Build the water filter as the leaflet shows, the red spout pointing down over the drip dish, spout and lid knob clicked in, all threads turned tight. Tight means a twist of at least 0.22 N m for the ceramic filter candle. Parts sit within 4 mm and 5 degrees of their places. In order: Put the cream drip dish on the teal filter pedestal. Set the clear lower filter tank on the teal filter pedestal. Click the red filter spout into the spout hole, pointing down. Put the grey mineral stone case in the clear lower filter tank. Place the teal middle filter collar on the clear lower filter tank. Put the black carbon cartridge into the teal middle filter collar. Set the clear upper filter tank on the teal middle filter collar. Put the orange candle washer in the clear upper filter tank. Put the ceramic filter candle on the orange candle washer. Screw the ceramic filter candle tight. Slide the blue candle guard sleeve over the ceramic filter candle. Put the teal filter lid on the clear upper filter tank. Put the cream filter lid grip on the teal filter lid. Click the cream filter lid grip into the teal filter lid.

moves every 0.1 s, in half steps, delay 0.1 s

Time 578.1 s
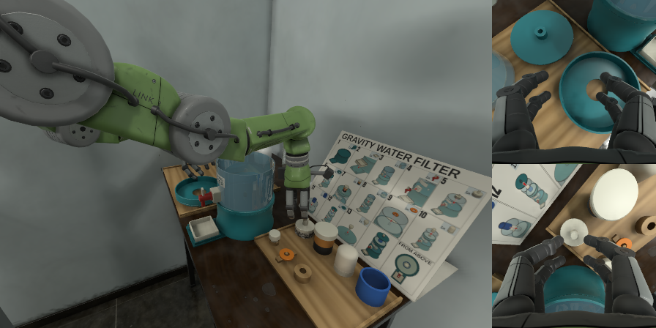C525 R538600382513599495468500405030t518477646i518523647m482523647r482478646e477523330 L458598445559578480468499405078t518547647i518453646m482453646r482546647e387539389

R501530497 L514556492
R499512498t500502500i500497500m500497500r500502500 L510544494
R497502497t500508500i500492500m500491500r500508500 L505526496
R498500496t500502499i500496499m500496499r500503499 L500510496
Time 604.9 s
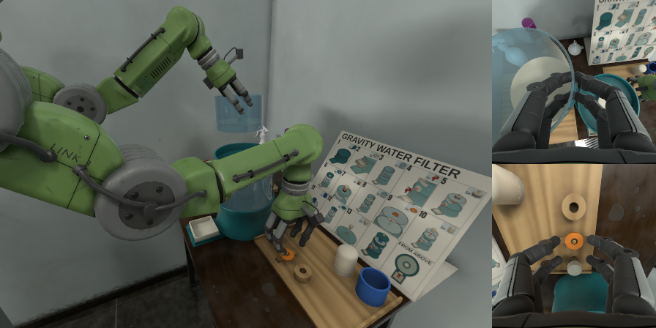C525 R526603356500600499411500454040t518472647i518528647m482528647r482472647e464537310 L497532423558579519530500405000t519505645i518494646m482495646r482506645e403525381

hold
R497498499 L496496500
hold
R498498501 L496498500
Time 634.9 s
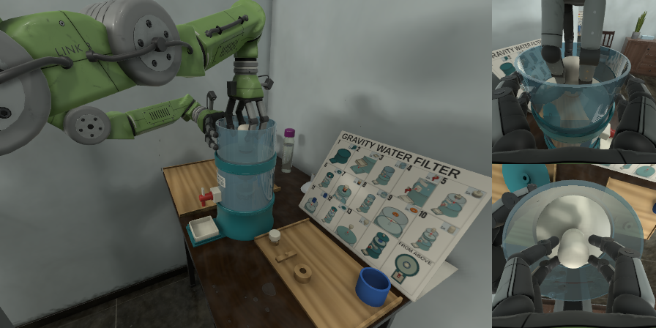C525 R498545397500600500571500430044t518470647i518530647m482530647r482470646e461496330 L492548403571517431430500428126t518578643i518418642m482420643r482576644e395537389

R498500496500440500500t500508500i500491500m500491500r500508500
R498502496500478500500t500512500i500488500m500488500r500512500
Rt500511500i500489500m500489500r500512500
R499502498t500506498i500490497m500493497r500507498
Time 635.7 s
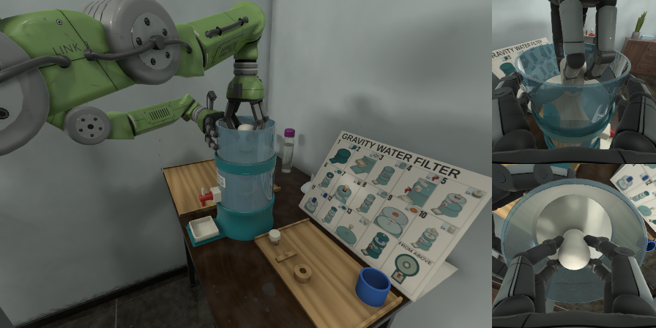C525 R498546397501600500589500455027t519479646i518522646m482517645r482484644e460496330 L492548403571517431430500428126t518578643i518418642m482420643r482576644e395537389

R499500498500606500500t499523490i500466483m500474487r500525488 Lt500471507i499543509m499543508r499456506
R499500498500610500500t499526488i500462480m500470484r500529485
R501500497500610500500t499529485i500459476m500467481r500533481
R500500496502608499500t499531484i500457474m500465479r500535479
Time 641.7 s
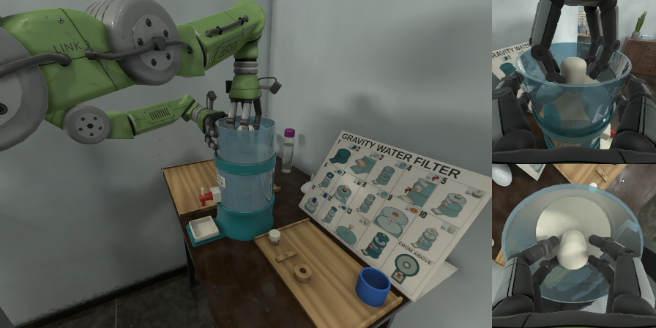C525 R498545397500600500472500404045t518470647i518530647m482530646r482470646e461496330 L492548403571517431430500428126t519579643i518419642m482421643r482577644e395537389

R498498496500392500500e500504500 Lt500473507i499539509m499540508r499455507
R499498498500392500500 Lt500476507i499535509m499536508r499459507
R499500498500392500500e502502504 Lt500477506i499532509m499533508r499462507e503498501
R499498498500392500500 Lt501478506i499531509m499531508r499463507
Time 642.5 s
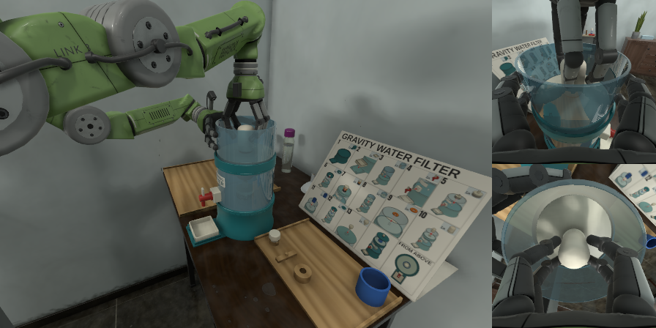C525 R498546396500600500590500456034t518475647i518525647m482525646r482475647e461497330 L492548403571517431430500428126t519579643i518418642m482421643r482576644e395537389

R499502498t500508496i500488495m500490496r500511496 Li499542509m499543508r499454506
Rt500520490i500470485m500475487r500525487 Li499542509m499543508r499454506
R498504496500508500500t500531482i500457473m500461475r500538476
R499500498500546500500t500526488i500464481m500470484r500530484
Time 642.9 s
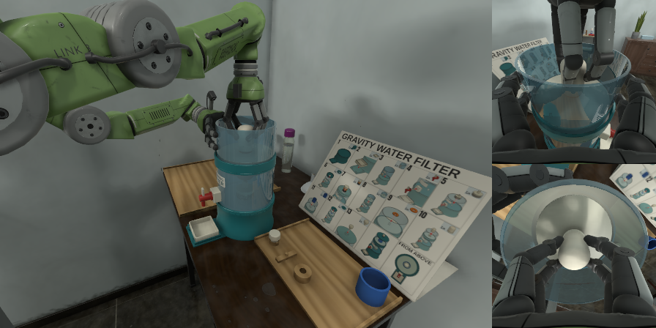C525 R498546397500600500589500455027t519479646i518522646m482518645r482483645e461497330 L492548403571517431430500428126t519579643i518418642m482421643r482576644e395537389

R499500498500586500500t500521491i500469486m500476489r500524489
R499500498502604499500t499522490i500467484m500474487r500526487
R498500496502608499500t499525488i500463480m500470484r500530484
R500500496500610500500t499529486i500459477m500466481r500534481
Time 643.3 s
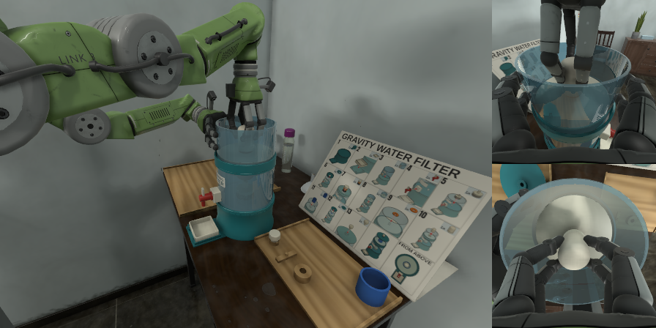C525 R498546397500600500546500411027t519479646i518522646m482517644r482483645e461500331 L492548403571517431430500428126t519579643i518418642m482421643r482576644e395537389

R500500496500610500500t499530484i500458475m500465479r500536478
R500498496500610500500
R500498496500608500500
R500498496500608500500e504508505
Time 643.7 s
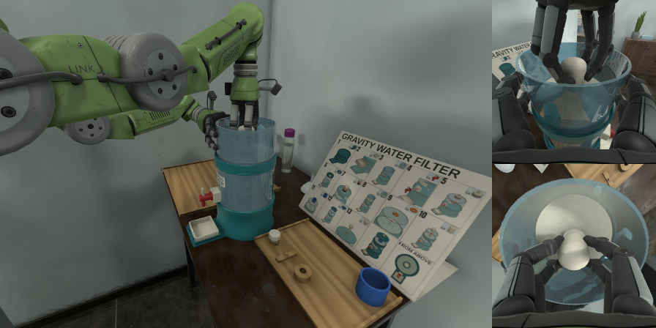C525 R498546397500600500467500406026t519479645i518521645m482517644r482483645e461505332 L492548403570517431430500429126t519579643i518419642m482421643r482576644e395537389

R500498496500610500500e501500502
R498498496500610500500e500498500
R498498494500610500500e501498502
R498498494500610500500e501498502
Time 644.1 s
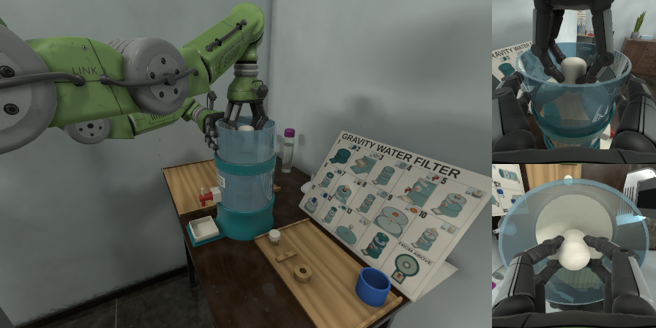C525 R498546397500600501409500459026t519479645i518521645m482517644r482483645e462506332 L492548403570517431430500429126t519579643i518419642m482421643r482577644e395537389

R498498494500608500500e501498502
R498498494500608500500e501498502
R498498494500610500500e501498502
R496498495500610500500e502498504 Lt500471507i499540508m499541507r499452506
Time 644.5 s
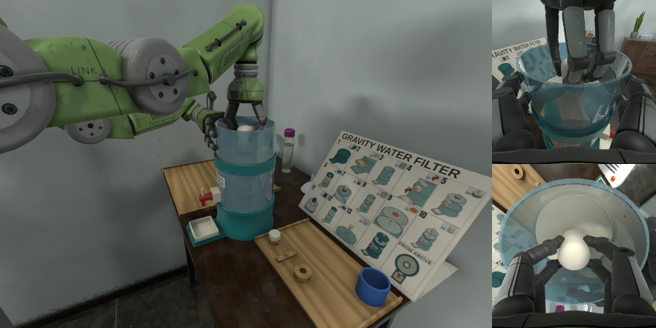C525 R498546397501600501408500539026t519479645i518521645m482517644r482483645e462506332 L491548403570517431430500429126t519579643i518419642m482422643r482577644e395536389

R497498497500608500500e502500504
R497498497501608502500e502498504
R496498495501610502500e501498502
R494498496500610500500i501458475m501465480r501535479e501496502
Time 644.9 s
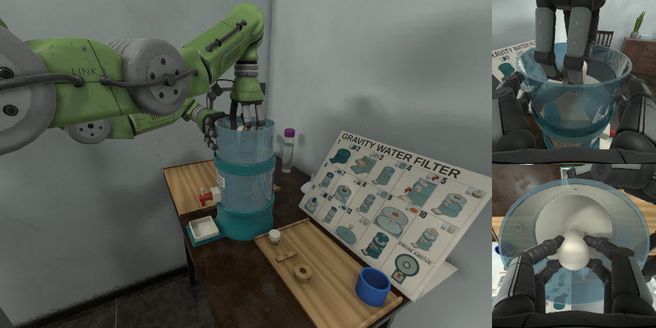C525 R499546397500600501465500594026t519479645i518521645m482517644r482483645e462506332 L491548403570517431430500429126t519579643i518419642m482422643r482577644e395537389

R495496498500608500500e501496502
R495496498501608502500e502498504
R495496498501608502500e501498502
R495496498500608500500
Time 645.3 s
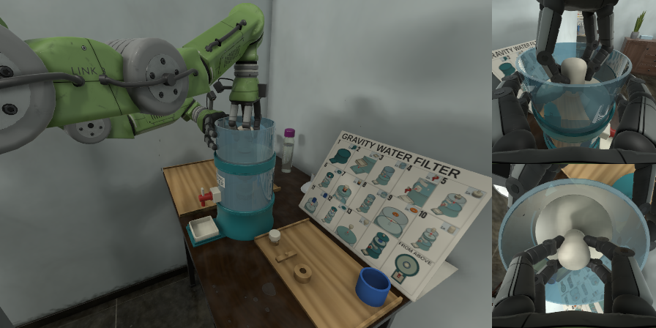C525 R499546397501600500544500590026t519480645i518521645m482517644r482483645e462506332 L491548403570517431430500429126t519579643i518419642m482422643r482577644e395536389

R495496498500608500500
R496498500503608501500
R497496499503602501500
R497496499501564502500
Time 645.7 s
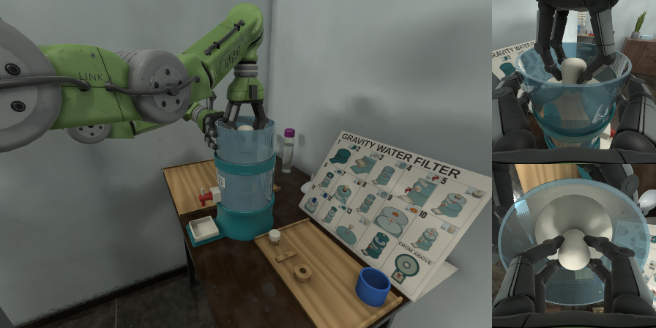C525 R498546397501600500595499530026t519480645i518522645m482517645r482483644e462509333 L491548403570517431430500428126t519579643i518419642m482421643r482577644e395536389

R497496499500524500500
hold
Ri501458475m501465480r501535480
Rt499523489i501466483m501472486r501527486
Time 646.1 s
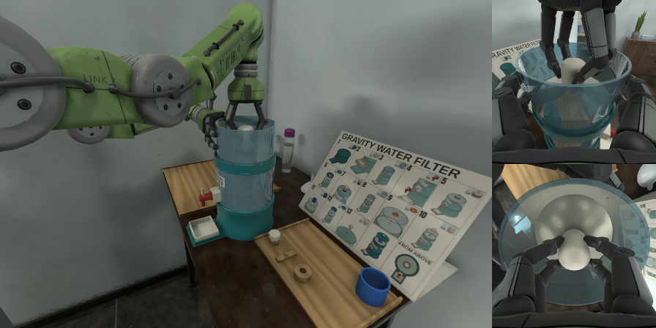C525 R498546397501600500599499511026t519480645i518522645m482517645r482483645e462511333 L491548403571517431430500428126t519579643i518419642m482421643r482577644e395536389

Rt500508497i500487496m500490496r500510496
Rt500499500i500500501m500501500r500499500
R497494499t500499500i500501500r500499500
Rt500499500i500501500m500501500r500499500
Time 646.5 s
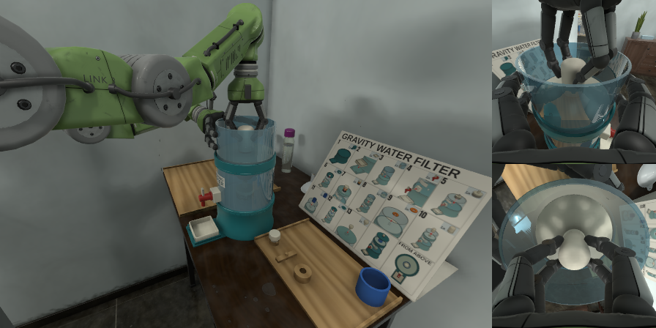C525 R498546397501600500599499511030t519478646i518524646m482519645r482482645e462511333 L491548403571517431430500428126t519579643i518419642m482421643r482577644e395536389

Rt500498500i500501500m500501500r500498500
R499496498500492500500t500494500i500504499m500507500r500492500e500490500 Le503502501
R498496496500454500500t499493501i500506500m500509501r500489501e499484498 Le503504501
R498498496500414500500t499496501m500510501r500490501
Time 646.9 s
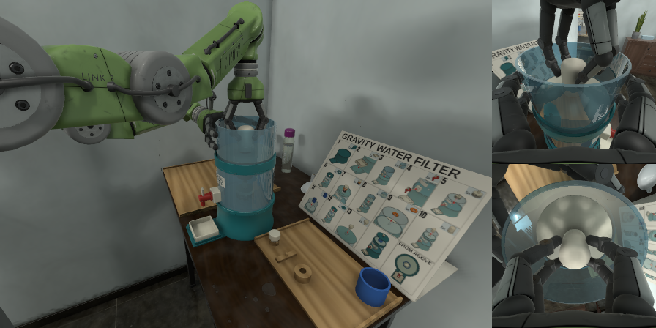C525 R498546397501600500598499517038t519473646i518527646m482524645r482477645e462510333 L492548403571517431430500428126t519579643i518419642m482421643r482577644e395537389

R498500496500394500500i500502501m500505501r500495501
R498500496500392500500
R499498498500392500500
R499498498500392500500t500499500e498472496 Le503500503
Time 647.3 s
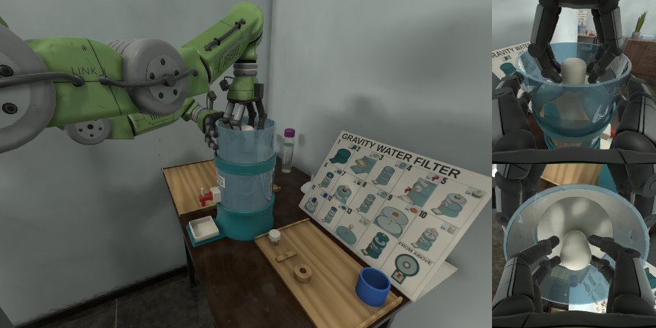C525 R498546397501600500558499581044t518471647i518530647m482531646r482470646e462506332 L492548403571517431430500428126t519579643i518419642m482421643r482577644e395537389

R498498496500392500500
R498498496500392500500
R499498498500392500500
R499498498500392500500
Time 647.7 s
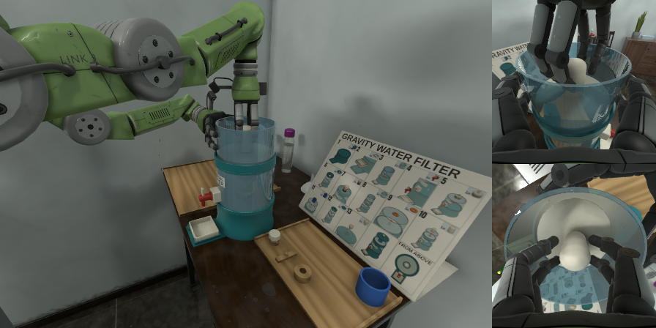C525 R498546397500600500481500598044t518470647i518530647m482531646r482470646e461501331 L492548403571517431430500428126t519579643i518419642m482421643r482577644e395537389

R499498498500392500500
R498500496499392498500
R500498496499390498500
R498498496500392500500e500494500
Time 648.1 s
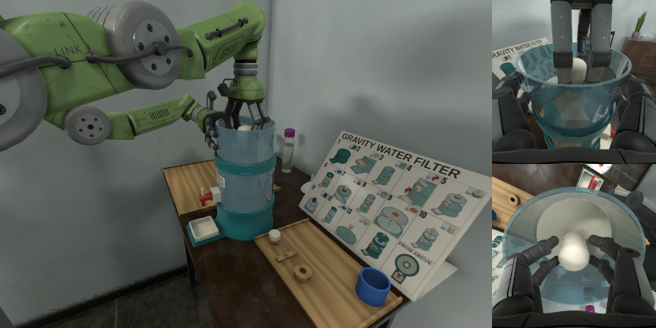C525 R498546397501600500415501553044t518470647i518530647m482531646r482470646e461497330 L492548403571517431430500428126t519579643i518419642m482421643r482577644e395537389

R499498498500392500500e503506503
R499500498500392500500
R499498498500392500500e502500504 Le503488501
R498498496500390500500
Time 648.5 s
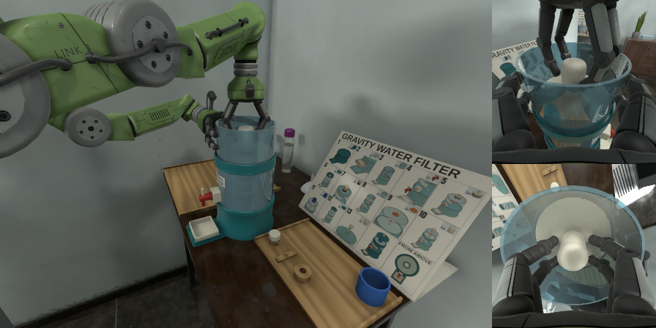C525 R498546397500600500403500475044t518470647i518530647m482531646r482470646e461497330 L492548403571517431430500428126t519579643i518419642m482421643r482577644e395538389

R498500496500390500500e501500502
R498500496500392500500e501506502
R499498498500392500500e502504504 Le503498501
R499496498500392500500e502502504
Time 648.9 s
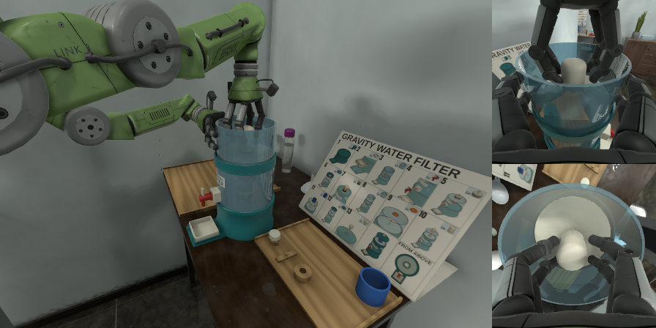C525 R498546397500600500452500412044t518470647i518530647m482531646r482470646e461497330 L492548403571517431430500428126t519579643i518419642m482421643r482577644e395537389

R499498498500392500500
R498500496500398500500t500503500i500497500m500498500r500502500e499496498
R498498496502436499500t500508500i500491500m500492500r500508500
R499502498502476499500t500512500i500488500m500488500r500511500
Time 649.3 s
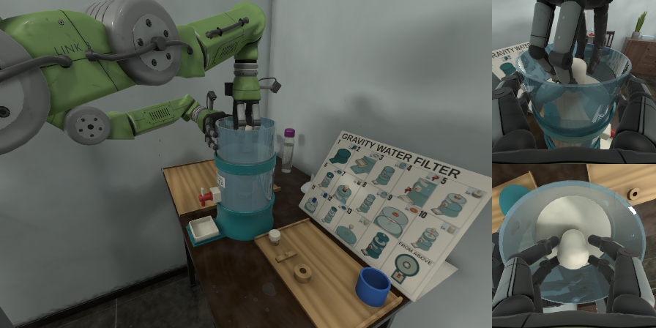C525 R498546397500600500525500403041t518472647i518528647m482529646r482471646e461496330 L492548403571517431430500428126t519579643i518419642m482421643r482577644e395537389

R499502498t500511500i500489500m500488500r500511500
R498502496t500501499i500498499m500499500r500500501
Rt500512495i500481492m500485494r500515494
R498504496500508500500t500525488i500464481m500469484r500532484
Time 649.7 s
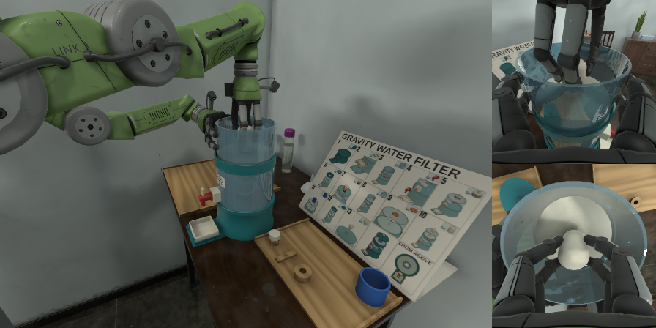C525 R498546397501600501529500404029t518477647i518522647m482521647r482478647e460497330 L492548403571517431430500428126t519579643i518419642m482421643r482577644e395537389

R498502496500542500500t500529486i500461478m500465481r500537480
R498500496500580500500t500527487i500463480m500468483r500533482
R498500496500598500500t499527487i500463479r500534481
R498500496500600500500t499530485i500459476m500464479r500538478
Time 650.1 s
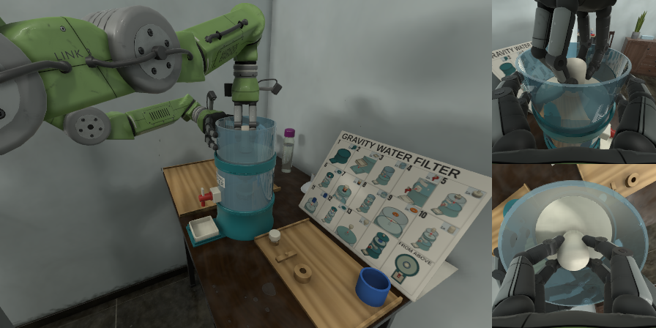C525 R498547397501600500490501401024t519479645i518520646m482518645r482481645e460499330 L492548403571517431430500428126t519579643i518419642m482421643r482577644e395537389

R498500496500600500500t499531484i500457474m500463478r500540476 Lr499451506
R498500496500600500500
R498500496500600500500
R498500496500600500500
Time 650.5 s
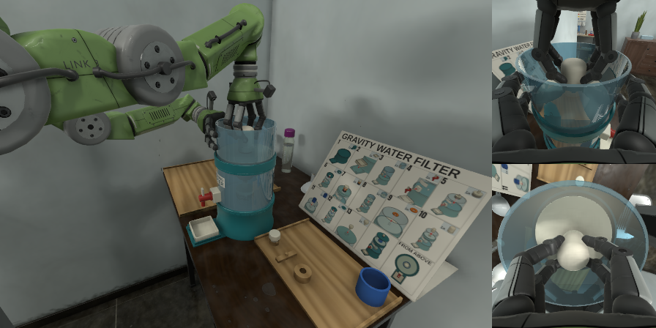C525 R498547397501600500425501434024t519480645i518519646m482517645r482481645e461503331 L492548403570517431430500428126t519579643i518419642m482421643r482577644e395537389

R498500496500600500500
R498500496500600500500e503510503
R498500496500600500500e503502501
R498498496500600500500e502500499
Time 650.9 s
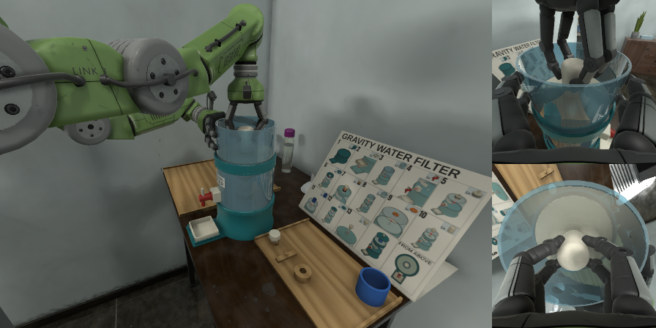C525 R498547397500600500400500503024t519480645i518519646m482518645r482481645e462506332 L492548403570517431430500429126t519579643i518419642m482421643r482577644e395537389

R498498494500600500500e502500499
R498498494502594499500e500500500
R498498496500558500500
R498498496500522500500
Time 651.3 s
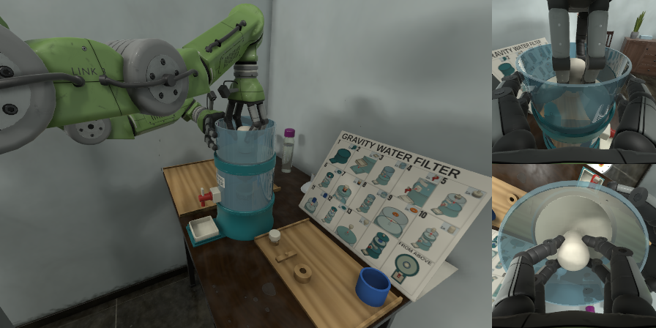C525 R498547397500600500425500566024t519480645i518519646m482518645r482481645e462506332 L491548403570517431430500429126t519579643i518419642m482422643r482577644e395537389

hold
hold
Lt500478506i500529508m500530507r500463507
R498498496500500500500 Lt500493503i500510504m500510504r500488504
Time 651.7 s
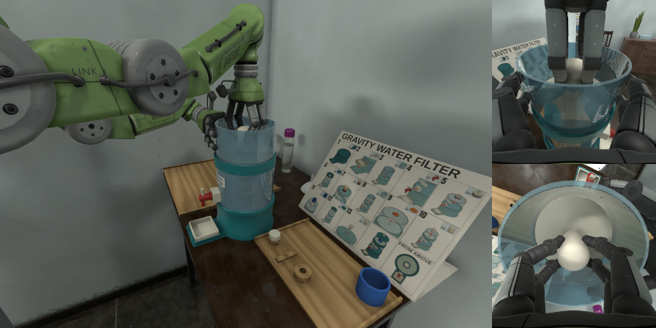C525 R498547397500600500427500568024t519480645i518520646m482518645r482481645e462506332 L491548403570517430429500429126t519579643i518419642m482422643r482577644e396537389

R498498496500498500500 Lt500501500i500499500m500499500r500501500
Lt500501499i500498499m500499499r500501500
R498498496500498500500 Lt500501499i500498498m500498498r500501500
R497498497500496500500t499523490i501466483m501470485r501532484 Lt500501499i500497498m500497498r500501501
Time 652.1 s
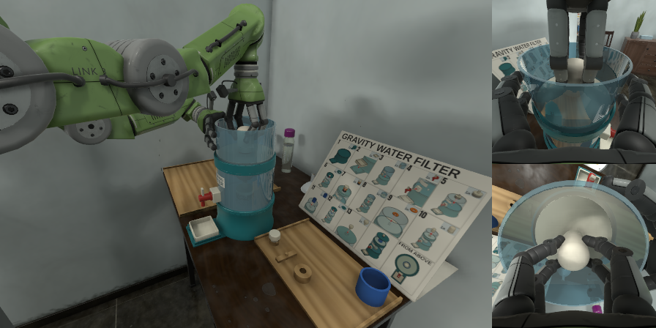C525 R498547397500600500426500568024t519480645i518520646m482518645r482481645e462506332 L492548403570517431430500429126t519582642i518418642m482421643r482580643e396537389

Rt500508497i500487496m500489496r500512496 Lt500505496i500494495m500493495r500504497
R499496498t500499500i500500501m500501500r500499500 Lt500510492i500487492m500486492r500513490
Rt500499500i500501500m500501500r500499500 Lt500511492i500486492m500486492r500514490
Rt500499500i500501500m500501500r500499500 Lt500506496i500491495m500491495r500509493
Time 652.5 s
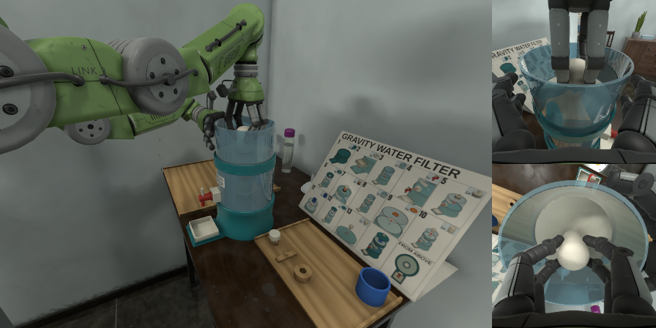C525 R498546397500600500425500567028t520478646i518521647m482519645r482479646e462506332 L492548403571517431430500428126t519590636i518409635m482410637r482588638e395537389

Rt500499500i500501500m500502500r500499500 Lt500501499i500498499m500498498r500502498
Rt499495500i500506500m500507500r500494500 L497500499t500499501i500503501m500502501
Rt499491500i500510499m500511500r500490500 L489496509i500504502m500502501
R498494496t499491501i500510500m500510501 L478494520
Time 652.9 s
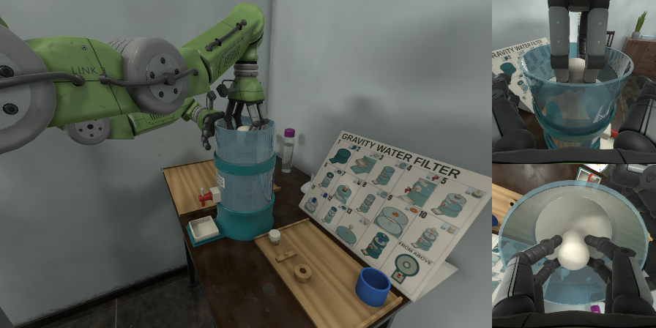C525 R498546397500600500425500567035t519474646i518525646m482524646r482475646e462506332 L491548403571517431430500428126t519593634i518405633m482406634r482593634e395537389

R498478496t499497501i500505500m500505501r500495501 L467496535
R498460496499498498500i500501501e501462502 L462504548e499498513
R502446495499494498500i500499500e501472502 L467524561501498502500e505486537
R506440489501490497500i500499500e503448497 L479544569502496506500e506488526
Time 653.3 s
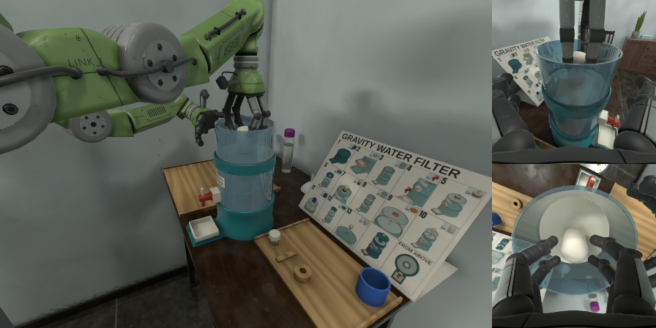C525 R498541396501600500425501566047t518469647i518532647m482531646r482469647e462502332 L484549413571517432431500428126t519593634i518407634m482407634r482593634e394537392

R518452480500480494500e501450487 L491552567503488512500
R527470467499470492500e499478483 L500550556506478519500t500496503i500502501m500502501r500497503
R532480463500464489500e500494478 L503546549507472523500t500491507i500508506m500508506r500491507
R531484461500464489500e500500478 L505544543510470524500t500487509i500511508m500511508r500488508
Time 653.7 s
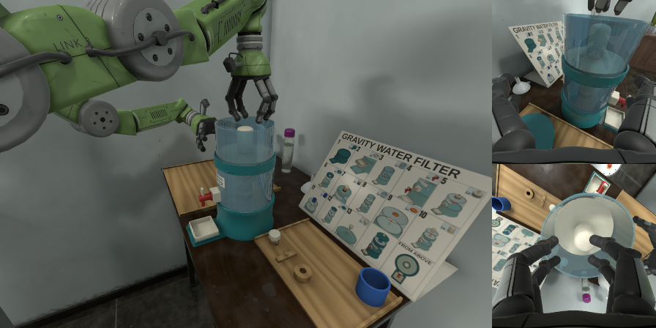C525 R503532392506600501414504552046t518469647i518531646m482531646r482469647e462495329 L483561427576526441440495420126t519591636i518408635m482408635r482592635e395535398

R531484461500464489500 L507542543510470524500t500488508i500512508m500512508r500488508
R531486461500464489500e504516483 L509544542508470525500t500489506i500514508m500514508r500487507e500494494
R534488462499464487500e505524485 L514542540508470525500t500491503i500513505m500514505r500488504e501490493
R534494462497464488500e505526485 L516542534509470527500t500493502i500512503m500512503r500488503e504498490
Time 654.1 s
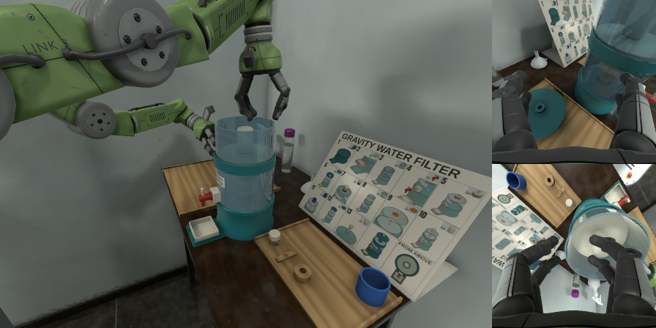C525 R510528384513599504404512527046t518469647i518531646m482531646r482469647e461496324 L484571437581543459459490409126t519576645i518423645m482423645r482577645e394536397

R536500461495464489500e506528484 L521538530511470526500t500495501i500510501m500510501r500490501e505502487
R537504459495464489500e506530484 L526534526510470524500t500497500i500512500m500512500r500488500e505498491
R538516456495464489500 L526534522508470525500t500495500i500512500m500512500r500488500e512498488
R542526455495464489500 L529532518508470525500t500492500i500512500m500511500r500489500
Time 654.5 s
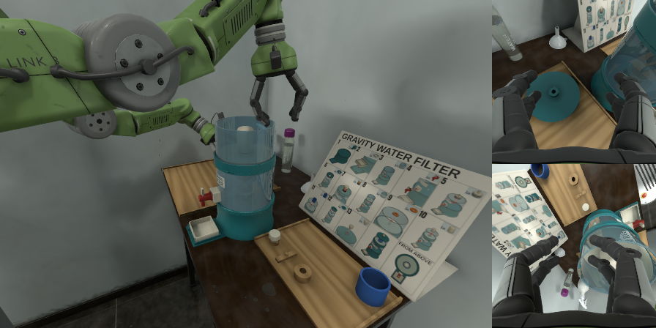C525 R519529376520598506402520499046t518469647i518531646m482531646r482469647e462502320 L489580445578560479481490402114t519569647i518438647m482439647r482561647e395536395

R544534454494464490500 L531532517510470524500t500490500i500512500m500512500r500488500
R545542453493464488500 L532530519510470524500t500490500i500512500m500512500r500488500
R546550455491466489500 L531530517509472522500t500491500i500512500m500512500r500488500
R548554454490466487500 L528528515508474520500t500491500i500512500m500512500r500488500
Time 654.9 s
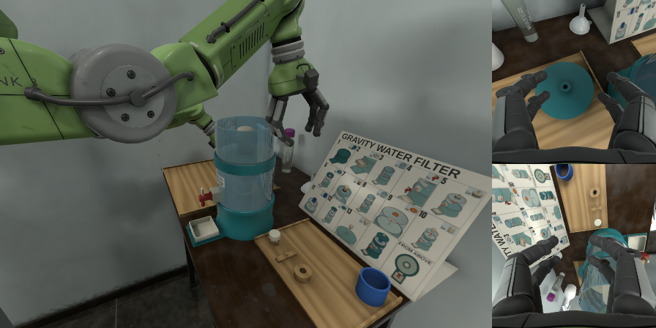C525 R529537367526596508408527472046t518469647i518531646m482531646r482469647e462509314 L495588450568573499504494400087t519556647i518453647m482453647r482547647e400535394

R546554455490466487500 L522520510507478517500t500491500i500512500m500512500r500488500
R542556455489466489500t500497500i500502500m500503500r500498500 L516514506505484513500t500490500i500512500m500512500r500488500
R540552455488466488500t500492500i500508500m500508500r500492500 L508506503503490507500t500490500i500505500m500505500r500495500
R538550461488468488500t500487500i500512500m500513500r500488500 L503502501t500490500i500505500m500505500r500496500
